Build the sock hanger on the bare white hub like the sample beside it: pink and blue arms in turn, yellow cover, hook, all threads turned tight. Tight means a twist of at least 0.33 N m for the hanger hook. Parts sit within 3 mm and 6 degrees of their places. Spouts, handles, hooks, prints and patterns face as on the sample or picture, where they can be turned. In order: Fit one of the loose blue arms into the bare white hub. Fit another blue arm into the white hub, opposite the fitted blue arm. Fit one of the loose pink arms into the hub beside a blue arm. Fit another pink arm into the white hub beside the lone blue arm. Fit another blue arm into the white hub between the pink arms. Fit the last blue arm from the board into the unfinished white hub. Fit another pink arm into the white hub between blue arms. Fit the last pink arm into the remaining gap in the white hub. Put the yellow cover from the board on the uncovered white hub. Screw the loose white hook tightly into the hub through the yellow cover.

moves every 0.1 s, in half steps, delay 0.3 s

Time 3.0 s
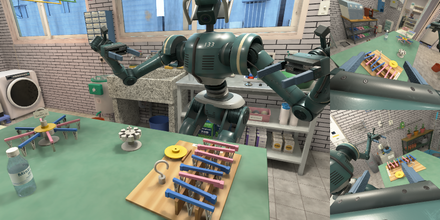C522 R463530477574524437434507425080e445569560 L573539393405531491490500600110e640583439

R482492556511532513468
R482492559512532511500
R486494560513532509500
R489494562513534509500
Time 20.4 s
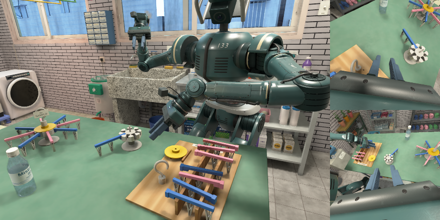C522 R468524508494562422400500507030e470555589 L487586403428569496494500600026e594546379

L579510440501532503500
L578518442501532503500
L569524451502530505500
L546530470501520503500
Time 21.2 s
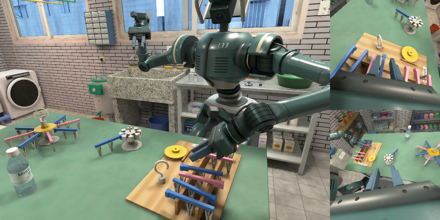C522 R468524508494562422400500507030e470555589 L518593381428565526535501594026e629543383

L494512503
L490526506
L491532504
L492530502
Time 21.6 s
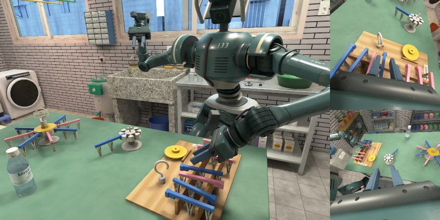C522 R468524508494562422400500507030e470555589 L518594381428564527535500594026e629544383

L496526503
L499520502
L500512500
hold
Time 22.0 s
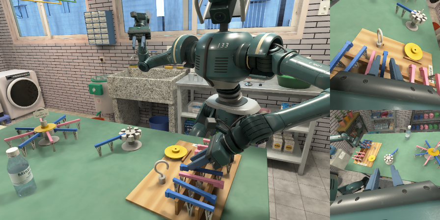C522 R468524508494562422400500507030e470555589 L516600382429565527535500594026e626546382

hold
L501500498500502500474
hold
L500500500
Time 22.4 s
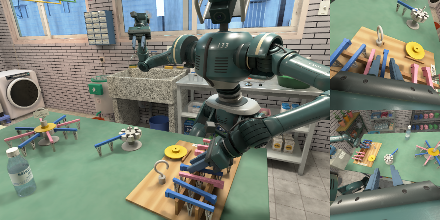C522 R468524508494562422400500507030e470555589 L516602382428565527535500594026e626547382

hold
hold
hold
hold
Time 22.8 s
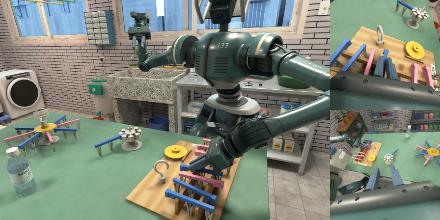C522 R468524508494562422400500507030e470555589 L516603381429565527536500593009e626547382

hold
L500480500
L500458500
L497440501
L493436505500496500500
L475444521500490500500
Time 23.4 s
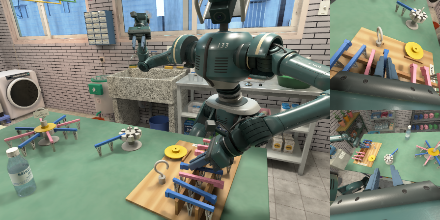C522 R468524508494562422400500507030e470555589 L516600381429565527536500593009e626547382

L457456538500482500500
L444468554500476500500e464480487
L439474563500472500500
L438480569500470500500
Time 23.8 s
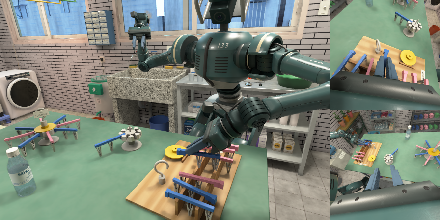C522 R468524508494562422400500507030e470555589 L511587386427565522529500596009e625542381

L436484573500468500500e424512489
L437486575502466501500
L439488576502464501500
L442490580500462500500
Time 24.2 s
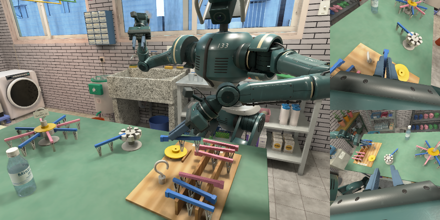C522 R468524508494562422400500507030e470555589 L498582400424565506509501600009e612540379

L445492582499462502500e368526522
L448496585501464503500e366524535
L451500587501464503500e362520551
L457504588500464500500
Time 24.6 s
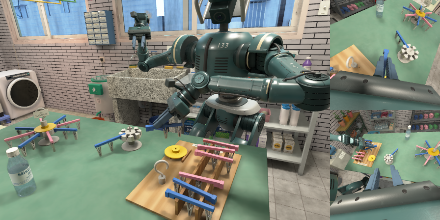C522 R468524508494562422400500507030e470555589 L487581414425565489486500599009e595546379

L461508590500464500500
L467514591500466500500e381512591
L471520589500468500500e391484594
L478530570500476500500e417472578
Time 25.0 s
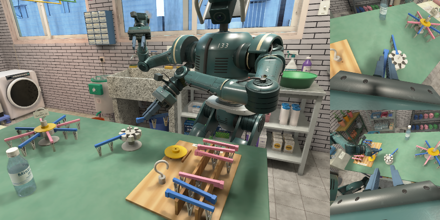C522 R468524508494562422400500507030e470555589 L477581433429564471461500592009e567550389

L488542544500484500500e453482550
L497548519e477488526
L499548506e490490510
L500532500e496492503
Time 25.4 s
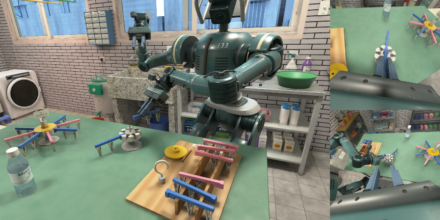C522 R468524508494562422400500507030e470555589 L471586449437564457443500582009e545549407

Le497492501
L502502501
hold
hold
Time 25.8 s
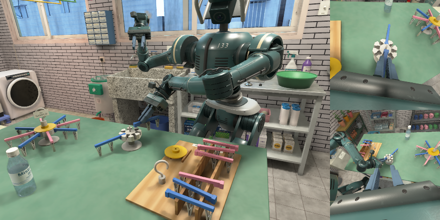C522 R468524508494562422400500507030e470555589 L471594450437564456442499581009e541546410

L500502500
L500508500
L500510500
L502512501e497496505
L502512501e494488506
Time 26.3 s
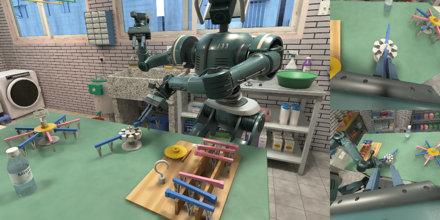C522 R468524508494562422400500507030e470555589 L471595451437564456442499581009e541547410

L500510500e492482507
L500510500
L500508500501498498500
L500512500
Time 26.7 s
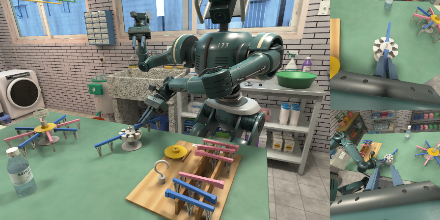C522 R468524508494562422400500507030e470555589 L471597451437564456442499581009e540545411

L500512500500500500500
L500512500
L500510500
L500510500
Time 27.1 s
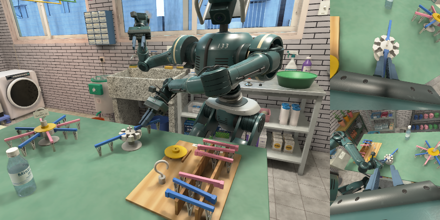C522 R468524508494562422400500507030e470555589 L471599451438565455441499581009e540545412

L502510501
L500508500
L500504500
hold
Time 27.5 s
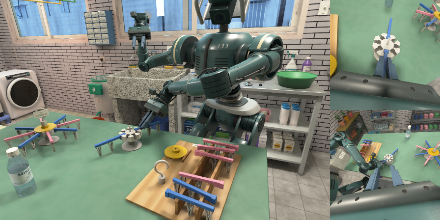C522 R468524508494562422400500507030e470555589 L471601451438565456441499581009e540546412

hold
L500500500500500500512
hold
hold
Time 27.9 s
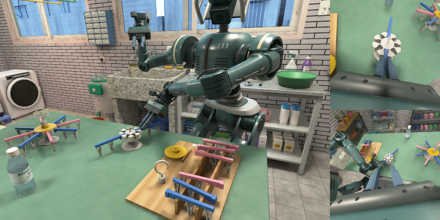C522 R468524508494562422400500507030e470555589 L471602451438564456441499581009e540547412

hold
hold
L500488500
L501470498
L505458482501508498500
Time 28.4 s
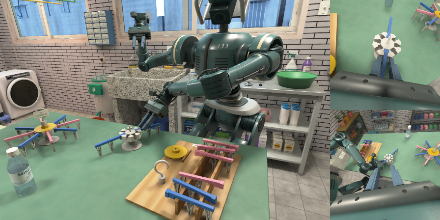C522 R468524508494562422400500507030e470555589 L471602451438564456441499581021e540547412

L511458463503518495505
L520464445504526493500
L528470435505532491500
L536476433505536491500e594456417
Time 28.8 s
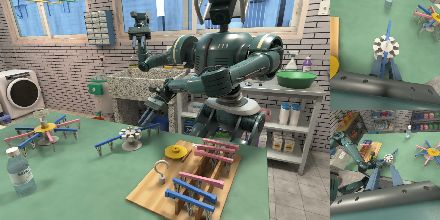C522 R468524508494562422400500507030e470555589 L472596449437565458445500583021e544542406

L541480431505536491500e602458428
L547486437503536490500e606462437
L551490439503536490500e610468447
L556490442503536490500e610466459
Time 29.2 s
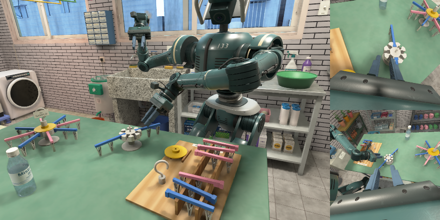C522 R468524508494562422400500507030e470555589 L477590437433569473463500593026e557536393

L562492443500536491500
L569494444500536491500
L573498444498536490500
L578500447498536490500
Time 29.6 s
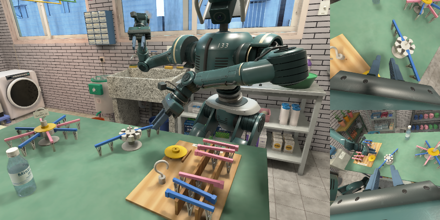C522 R468524508494562422400500507030e470555589 L490587423434575495491499600026e586527380

L582502448498536490500
L587506451498536490500
L592510454496536491500
L592516459496536491500e585518516
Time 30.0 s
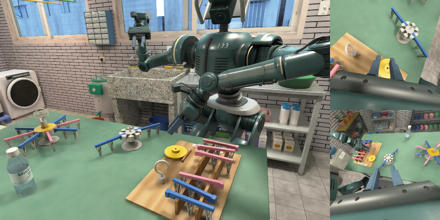C522 R468524508494562422400500507030e470555589 L503587412438578508514500599026e603524379

L587520465496532491500e575518517
L566526474497524494500e549516515
L540532485497516496500
L517524493
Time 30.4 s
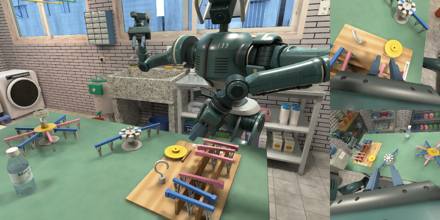C522 R468524508494562422400500507030e470555589 L524589402448583522540501591026e627527382

L505510498
hold
hold
L494514503
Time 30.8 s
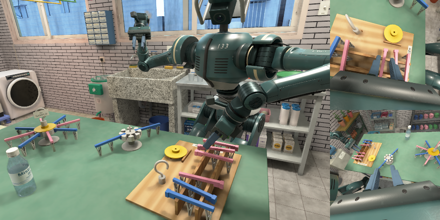C522 R468524508494562422400500507030e470555589 L532594399452584526549501587026e631529383

L490526506
L490532506
L494530503
L498526504
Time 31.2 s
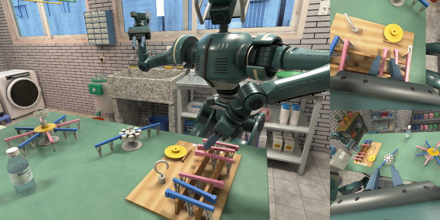C522 R468524508494562422400500507030e470555589 L531596399453584526549501587026e629530382

L500520500
L500512500
hold
hold
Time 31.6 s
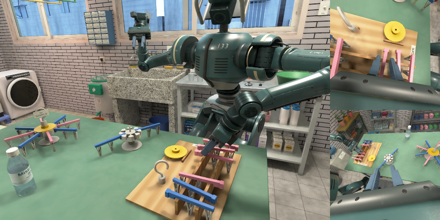C522 R468524508494562422400500507030e470555589 L530602400453584526549501587026e627531382

L500500500500500500474
hold
hold
hold
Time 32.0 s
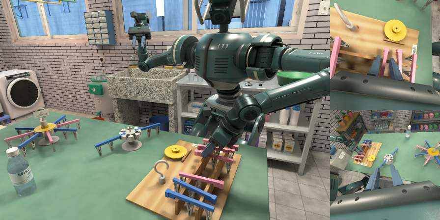C522 R468524508494562422400500507030e470555589 L530603400453584526549501587026e626531381

hold
hold
hold
hold
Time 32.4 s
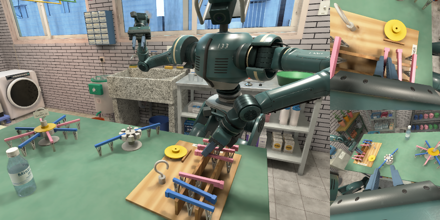C522 R468524508494562422400500507030e470555589 L530603400453584526549501587009e626531381

L501480498
L500458500
L497438501
L490434506
L469438520501496498500e480472494
L445450539501490498500e446464487
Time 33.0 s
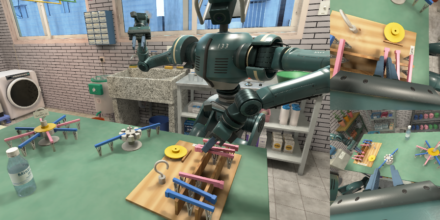C522 R468524508494562422400500507030e470555589 L530598400452584526549501587009e628530382

L426462554500486500500e422458485
L416472560500484500500
L412478564500484500500
L411484566502484501500
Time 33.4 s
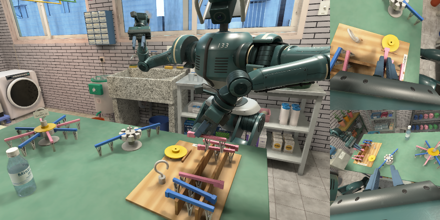C522 R468524508494562422400500507030e470555589 L520585407452584523544500590009e619523380

L411490566501484503500
L412496564499482502500e384470522
L412502564500482500500e380474534
L412506562500484500500e385484541
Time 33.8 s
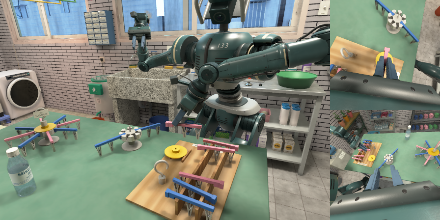C522 R468524508494562422400500507030e470555589 L504581419450584519534500594009e601517380

L413514560500484500500e392498545
L419524559502484501500e400510547
L441536543501488503500
L466546525499492502500
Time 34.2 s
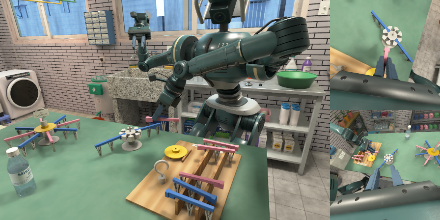C522 R468524508494562422400500507030e470555589 L485582432448584512523500597009e576512386

L486550509
L496546503
L501528498
hold
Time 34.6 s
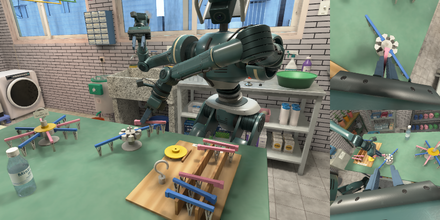C522 R468524508494562422400500507030e470555589 L474590441447584508516500599009e560516394

L501500498
hold
hold
L500504500
L500508500
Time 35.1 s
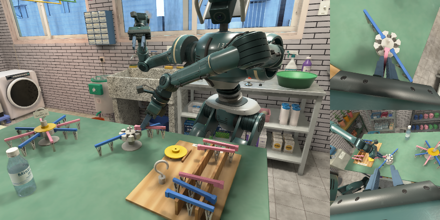C522 R468524508494562422400500507030e470555589 L474595441446584508515500599009e558520394

L500510500
L499510502
L499510502
L500512500
L500512500
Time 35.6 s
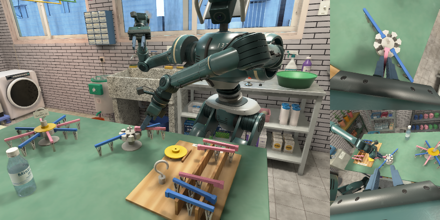C522 R468524508494562422400500507030e470555589 L474596441446584508515500599009e558521394

L500510500
L500510500
L500510500
L500510500e496502503
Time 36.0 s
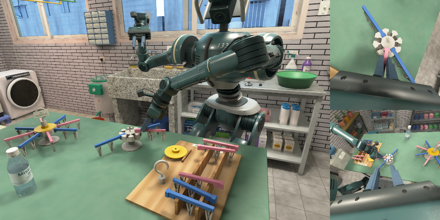C522 R468524508494562422400500507030e470555589 L474599441446584508515500599009e557522394

L502510501e496502503
L502510501e496502503
L502510501
L500506500
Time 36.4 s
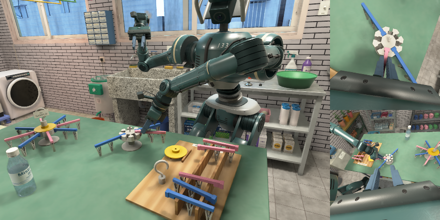C522 R468524508494562422400500507030e470555589 L474601441446584508515500599009e557524394

hold
L500502500
hold
L500502500501500498512
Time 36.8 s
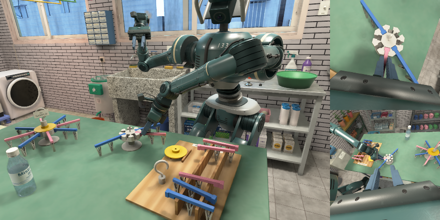C522 R468524508494562422400500507030e470555589 L474603441446584508515500599009e556524394

hold
hold
hold
L500496500
L501480498
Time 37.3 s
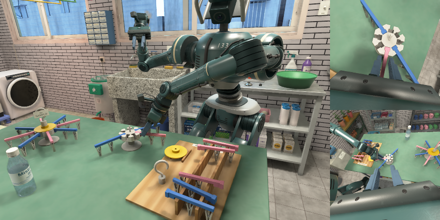C522 R468524508494562422400500507030e470555589 L474603441447584509515500599021e556524394

L506462497499502497500
L531454485497504489500
L560454468496504478505
L583460456494506469500
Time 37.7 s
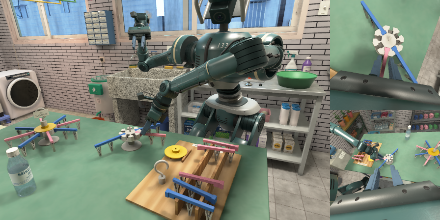C522 R468524508494562422400500507030e470555589 L474599441447585509516500599021e557522394

L596470452492508464500
L602478448491510461500
L605484447492510460500e552474483
L605490447491508461500e544476490
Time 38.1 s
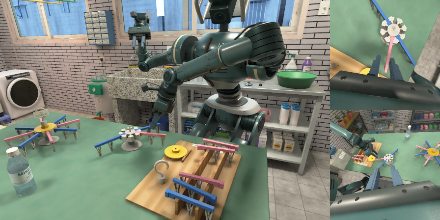C522 R468524508494562422400500507030e470555589 L490591433465593507520500598026e567513390

L605494447489508460500
L605500447489508460500
L603506446488510459500
L601514447487508461500
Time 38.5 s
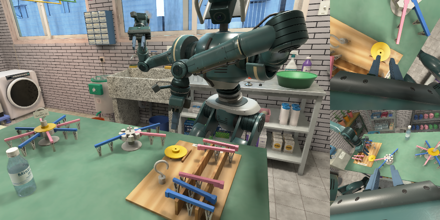C522 R468524508494562422400500507030e470555589 L512588422492600502526500596026e578508387

L593522450487508466500
L566530465492506477500e508504498
L535534480496504486500e496508498
L513522493
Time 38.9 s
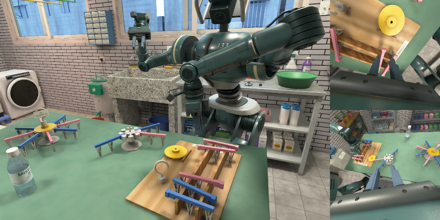C522 R468524508494562422400500507030e470555589 L530590413516599495531500595026e583507385

L504510497
hold
hold
L494512503
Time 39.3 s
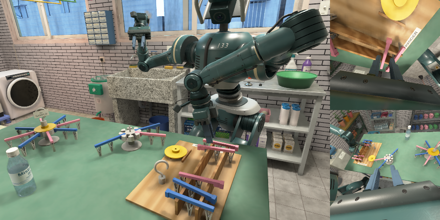C522 R468524508494562422400500507030e470555589 L537596409524597491534500594026e584509385

L490524506
L491530504
L495528502
L497524501
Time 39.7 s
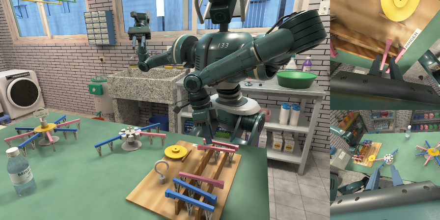C522 R468524508494562422400500507030e470555589 L536597409524597491534500594026e583509385

L499520502e492520498
L500512500e496514498
L500506500e498508499
Le500500500
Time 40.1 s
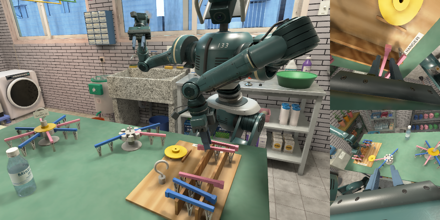C522 R468524508494562422400500507030e470555589 L535603410524597491534500594026e580513385

L500500500500500500474
hold
hold
hold
hold
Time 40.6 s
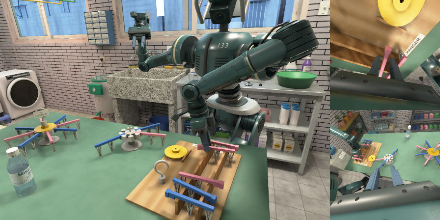C522 R468524508494562422400500507030e470555589 L535604410524597491534500594026e580514384

hold
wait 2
L500480500
L498460499
L497442501
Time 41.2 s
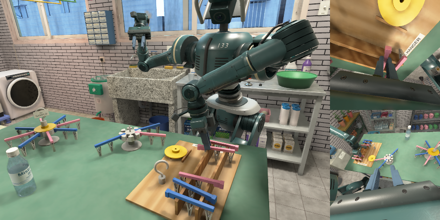C522 R468524508494562422400500507030e470555589 L535604410524597491534500594009e580514384

L495436502500502500500
L475442505500512500500
L454456510498524499500
L438468514498532499500
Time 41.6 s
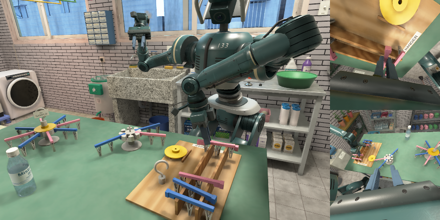C522 R468524508494562422400500507030e470555589 L535595410524597491534500594009e583509385

L430476517500536500500
L428482516500538500500
L428486516500538500500
L427488518500538500500
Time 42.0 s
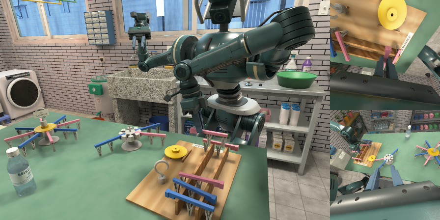C522 R468524508494562422400500507030e470555589 L527587412522597487548501588009e577507388

L427490518500538500500
L425492517499538502500
L425494517499538502500
L427496518500538500500e452506538
